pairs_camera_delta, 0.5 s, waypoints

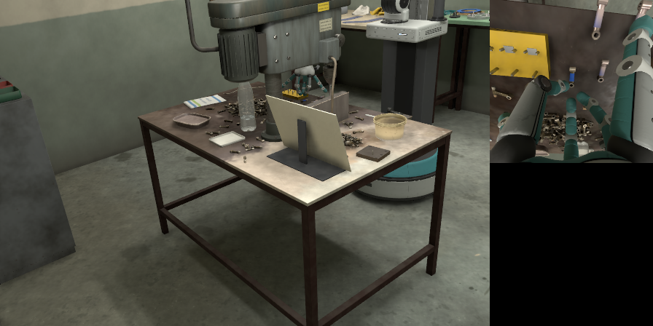R 294 -358 2299, -4 94 34, -21 32 -92, 20, tips 0 -19 146, 110 -36 132, 10 14 146, -10 14 146, -113 -36 129. Base. Camera 728, -9 -90 -42

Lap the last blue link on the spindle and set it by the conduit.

position x=-7 y=+8 z=+1 rotation rx=+4.0 ry=-23.7 rz=-16.4 grip=-5 thumb thumb_x=+0 thumb_y=+0 thumb_z=+1 index index_x=+3 index_y=-1 index_z=-3 middle middle_x=+1 middle_y=+2 middle_z=+0 ring ring_x=-1 ring_y=+1 ring_z=+0 little little_x=+0 little_y=-1 little_z=+0 | base forward=+0 left=+0 turn_left=+0.0
